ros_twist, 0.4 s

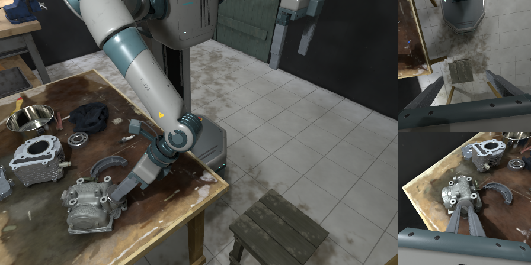R 537 -610 75, -39 -54 -75, -59 77 -25, 21. L 616 -72 310, 0 0 -100, 0 100 0, 128. Camera 968 -717 633, -56 49 -67, 65 76 1

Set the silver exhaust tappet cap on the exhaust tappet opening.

right_twist: {linear: {x: 0.000, y: -0.001, z: -0.003}, angular: {x: -0.55, y: -0.78, z: -1.06}}
right_gripper: {position: 0.015}
left_twist: {linear: {x: 0.000, y: 0.000, z: 0.000}, angular: {x: 0.00, y: 0.00, z: 0.00}}
left_gripper: {position: 0.128}
